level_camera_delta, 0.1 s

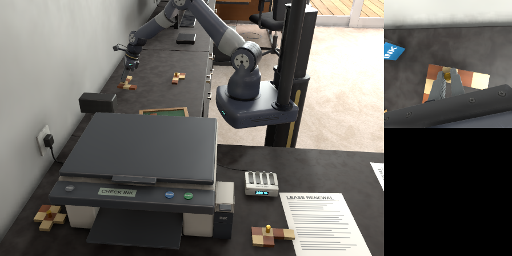R -347 772 1650, -39 92 -8, -21 0 98, 13. Base. Camera 855, 0 54 84, 100 0 0

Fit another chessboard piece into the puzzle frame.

R522473470500521500487
